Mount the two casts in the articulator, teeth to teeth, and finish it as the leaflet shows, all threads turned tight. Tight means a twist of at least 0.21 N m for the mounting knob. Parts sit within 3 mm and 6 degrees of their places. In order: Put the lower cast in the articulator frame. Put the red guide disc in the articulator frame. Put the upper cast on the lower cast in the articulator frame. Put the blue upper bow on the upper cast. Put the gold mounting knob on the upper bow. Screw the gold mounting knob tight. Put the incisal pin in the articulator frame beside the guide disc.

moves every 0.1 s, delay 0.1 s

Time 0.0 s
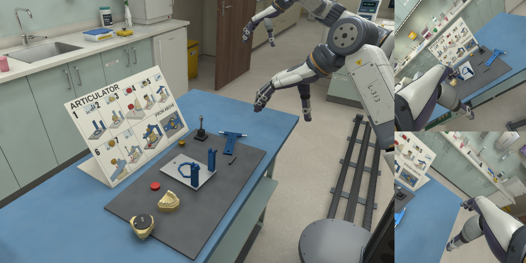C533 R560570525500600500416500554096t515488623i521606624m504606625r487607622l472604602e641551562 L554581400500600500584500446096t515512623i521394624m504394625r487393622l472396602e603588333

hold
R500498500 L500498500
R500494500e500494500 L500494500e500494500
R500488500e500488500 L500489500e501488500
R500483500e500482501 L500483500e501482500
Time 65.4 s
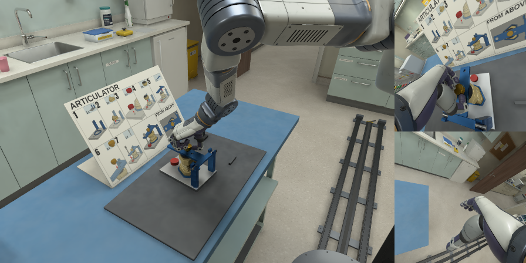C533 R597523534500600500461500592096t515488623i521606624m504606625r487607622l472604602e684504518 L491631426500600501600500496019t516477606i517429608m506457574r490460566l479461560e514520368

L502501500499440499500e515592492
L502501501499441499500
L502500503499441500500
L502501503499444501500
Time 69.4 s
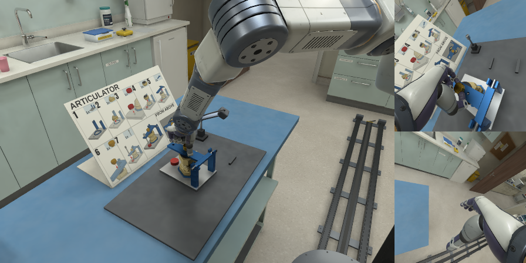C533 R596523534500600500461500592096t515488623i521606624m504606625r487607622l472604602e684504518 L491632427500600500528500404011t518472606i517435608m506455563r490458556l478458551e519521356

L500500500500515500500
L500500501500524500500
L500500501500530500500
L500500501500535500500
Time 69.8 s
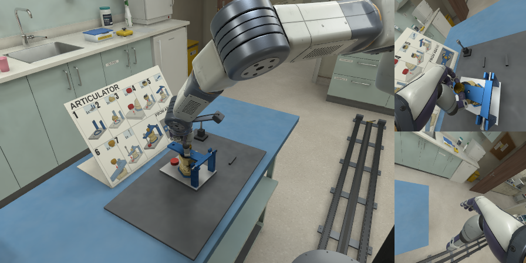C533 R596523534500600500461500592096t515488623i521606624m504606625r487607622l472604602e684504518 L491632427500600500502500400011t518471606i517435608m506455563r490458556l478458551e520526353

L501500502500544500500
L501500502500553500500
L501500502500557499500
L502500501500558499500
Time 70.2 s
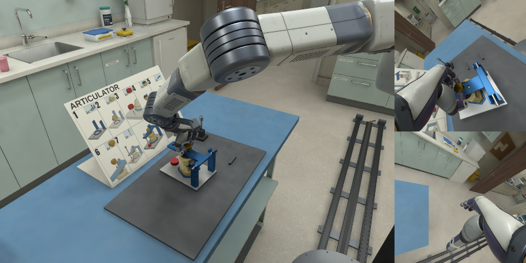C533 R596523534500600500461500592096t515488623i521606624m504606625r487607622l472604602e684504518 L491632427500600500439500420011t518472606i517435608m506455563r490458556l478458551e516531362

L502500501500558500500
L502500500499559500500e491512544
L502500500499559501500
L502500500499557501500
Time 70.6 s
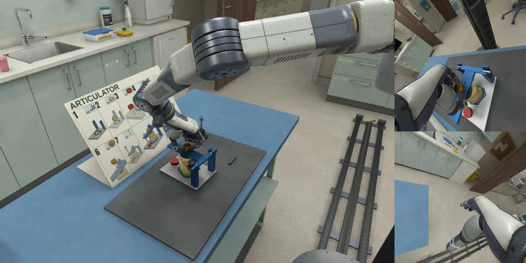C533 R596523534500600500461500592096t515488623i521606624m504606625r487607622l472604602e684504518 L492631427500600501400500492011t518472606i517435608m506455563r490458556l478458551e511537379

L502500499499553500500
L502500499499545500500
L501500500499526501500
hold
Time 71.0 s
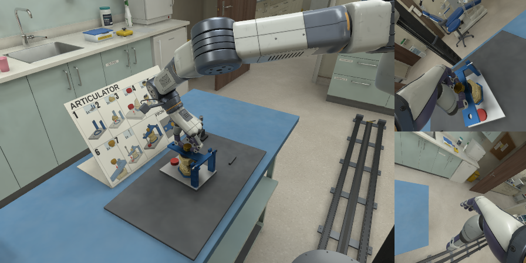C533 R596523534500600500461500592096t515488623i521606624m504606625r487607622l472604602e684504518 L492632427501600500418500558011t518472606i517435608m506455563r490458556l478458551e510538389

hold
hold
L500500500500499500500t499492497i502510496
L501500500500497500500t500498499i501503499
L501500500500489500500t500501500i500499500
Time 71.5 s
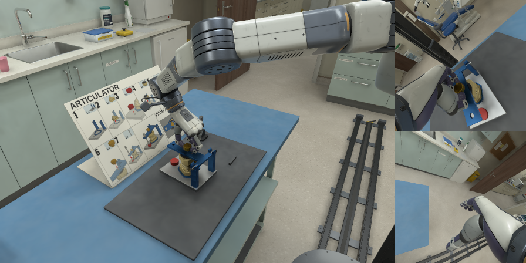C533 R596523534500600500461500592096t515488623i521606624m504606625r487607622l472604602e684504518 L492632427500600500420500560011t518472606i517435608m506455563r490458556l478458551e510539390

L500500500500479500500t500504501i499497500e500497496
L499500500500462500500t500506500i499495499m500500501
L499500500500449500500t499506500i499494499m500501505r500502503l500501501
L498501499501442500500t499503499m500501506r500502506l501502505
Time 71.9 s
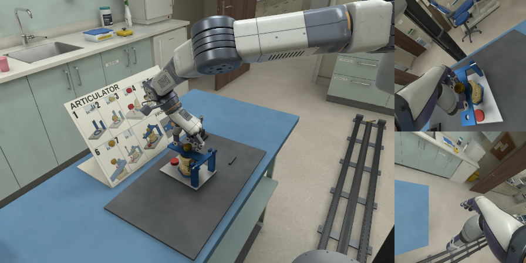C533 R596523534500600500461500592096t515488623i521606624m504606625r487607622l472604602e684504518 L492631428500600499406500533017t518475607i517432608m506455563r490458556l478458551e510538388

L498500500501441501500t499500500i500499500m500500506r500501505l500501504
L498499499501440500500m500500506r500500503l501501506
L499499499501440500500t500499500m500501505r500500502
L499499499501441500500m500501504r500500502l501501504
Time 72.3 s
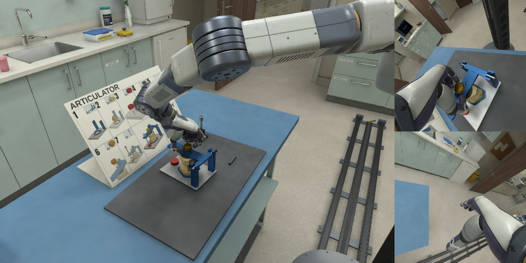C533 R596523534500600500461500592096t515488623i521606624m504606625r487607622l472604602e684504518 L492632428500600499413500451021t517478607i517428608m506456570r490459561l478460555e512535373

L499499499501441500500r500500502l500500502
L499499499500443500500r500500502
L500499499500447501500r500500502l500500501e512486474
L500499499501461501500r500500502
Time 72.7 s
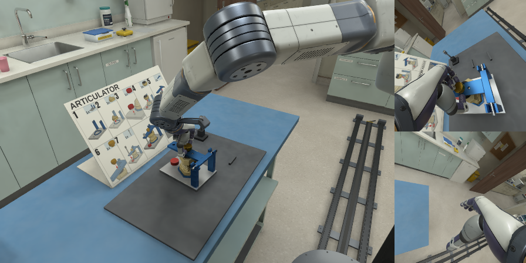C533 R596523534500600500461500592096t515488623i521606624m504606625r487607622l472604602e684504518 L491632427501600499478499402019t517477606i517429608m506457574r490459564l479461559e518528358

L500499500502478501500
L500500500500489501500
L500500501500492500500
L500500500500493500500
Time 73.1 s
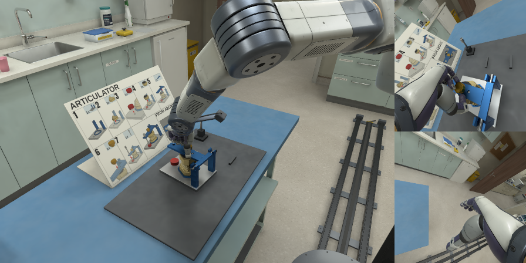C533 R596523534500600500461500592096t515488623i521606624m504606625r487607622l472604602e684504518 L491632427500600500518500402019t517477606i517429608m506457574r490459566l479461560e520524354

L500500500500493500500
L500499500500492500500
L500499500500492500500
L500500500500493500500
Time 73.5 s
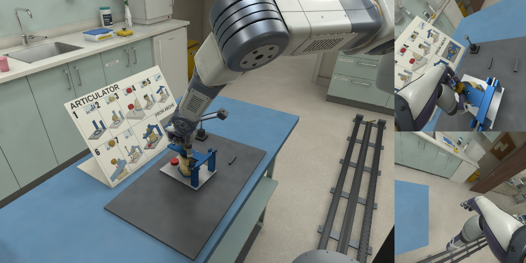C533 R596523534500600500461500592096t515488623i521606624m504606625r487607622l472604602e684504518 L491632427500600500529500404019t517477606i517429608m506457574r490459566l479461560e519522355

L500500499500493500500
L500500500500492500500
L500500500500492500500e494487518
L501501500500493500500
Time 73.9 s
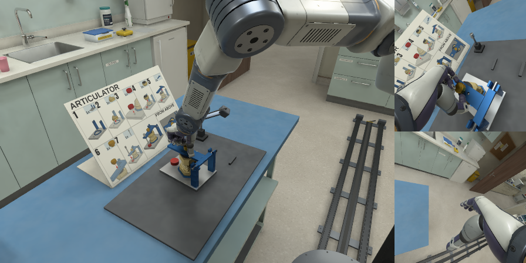C533 R596523534500600500461500592096t515488623i521606624m504606625r487607622l472604602e684504518 L491631427500600500539500408019t517477606i517429608m506457574r490459566l479461560e518517359

L501501500500493500500
L500500500500492500500
L500500499500487500500e497495511
L500500500500477500500
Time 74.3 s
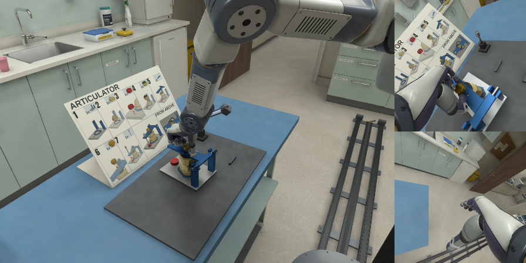C533 R596523534500600500461500592096t515488623i521606624m504606625r487607622l472604602e684504518 L491631427500600500549500413019t517477606i517429608m506457574r490459566l479461560e516514365

L500500499500470500500
L501501499499467500500
L501500500500458500500
L501500499500448500500
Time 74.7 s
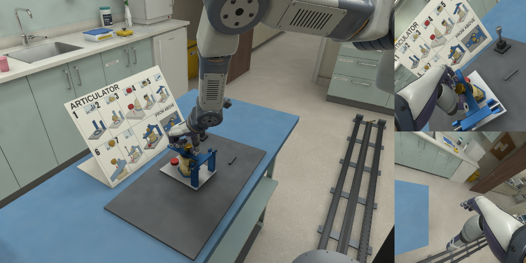C533 R596523534500600500461500592096t515488623i521606624m504606625r487607622l472604602e684504518 L491631427500600501579501438020t517477606i517429608m506457574r490459566l479461560e514512371

L501501498500442500500
L501501498499440500500
L501500498499441499500
L502501499500441499500
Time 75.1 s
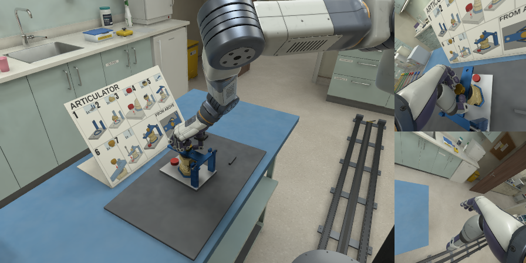C533 R597523534500600500461500592096t515488623i521606624m504606625r487607622l472604602e684504518 L491631426499600501599501513020t517477606i517429608m506457574r490459566l479461560e515531365

L502501501500441500500e518582517
L502501503500441500500
L501500504500445500500e510544533
L501501504499452500500e499516531
